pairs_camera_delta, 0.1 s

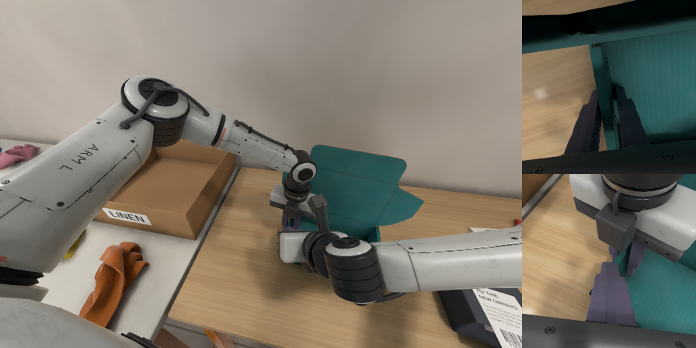R 76 159 480, -17 14 98, 99 3 17, 0. L 93 186 568, 0 79 61, 92 23 -30, 19. Base. Camera 512, 0 -79 -61

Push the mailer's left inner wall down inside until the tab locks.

R: position x=+4 y=+17 z=+13 rotation rx=-2.4 ry=+0.8 rz=-0.5 | L: position x=+1 y=-1 z=+2 grip=+5 | base forward=+0 left=+0 turn_left=+0.0
